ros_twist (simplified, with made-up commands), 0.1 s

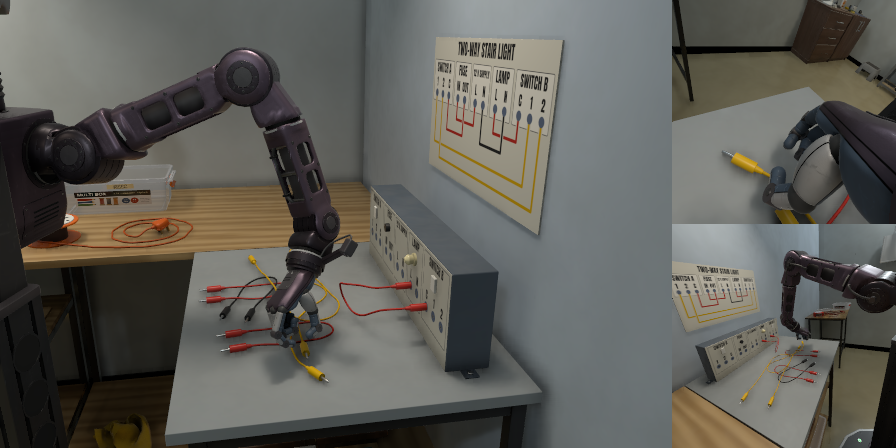R -28 -552 843, -23 -29 -93, -78 63 0, 13, tips 14 22 90, 14 57 91, 5 37 62, -8 34 56, -18 33 49. Base. Camera -782 -731 1309, 93 15 -32, 16 -99 0

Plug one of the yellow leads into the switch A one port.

twist: {linear: {x: -0.039, y: -0.049, z: -0.085}, angular: {x: -0.05, y: 0.04, z: -0.01}}
gripper: {position: 0.013}
thumb: {thumb_x: 0.000, thumb_y: 0.000, thumb_z: 0.000}
index: {index_x: 0.000, index_y: 0.000, index_z: 0.000}
middle: {middle_x: 0.000, middle_y: 0.000, middle_z: 0.000}
ring: {ring_x: 0.000, ring_y: 0.000, ring_z: 0.000}
little: {little_x: 0.000, little_y: 0.000, little_z: 0.000}
cmd_vel: {linear: {x: 0.000, y: 0.000}, angular: {z: 0.00}}
